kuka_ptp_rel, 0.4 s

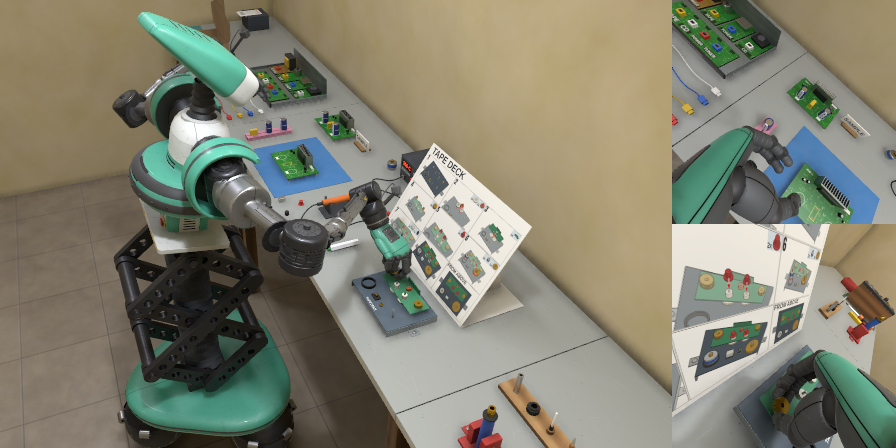R joints 102 80 -103 125 50 -96 116, 439 -386 45, 0 1 -100, 35 -94 -1, 12, tips 11 32 124, 24 57 124, 7 60 125, -9 40 59, -21 40 54. L joints 138 128 -101 128 93 -82 80, 364 425 199, 33 -72 -61, -53 -67 51, 32, tips 15 -24 124, 24 -70 125, 6 -70 125, -10 -40 66, -21 -39 60. Torso joints 194. Base. Camera -211 -1427 1096, 34 73 -60, 91 -41 2

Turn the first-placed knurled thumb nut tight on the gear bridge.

R: PTP_REL {A1 -0.79, A2 -11.55, A3 2.34, A4 -15.96, A5 19.94, A6 -14.70, A7 34.10}
R: GRIP(0.0)
R: SET_thumb({thumb_x 2.0, thumb_y 0.8, thumb_z 0.2})
R: SET_ring({ring_x -0.9, ring_y 1.1, ring_z -2.4})
R: SET_little({little_x -0.5, little_y 1.2, little_z -2.2})
L: PTP_REL {A1 0.11, A2 -0.14, A3 0.24, A4 -0.11, A5 0.18, A6 -0.19, A7 0.06}
L: GRIP(31.5)
SET_torso({t1 -1.5})
SET_base({forward 0.1, left 0.0, turn_left -0.05})
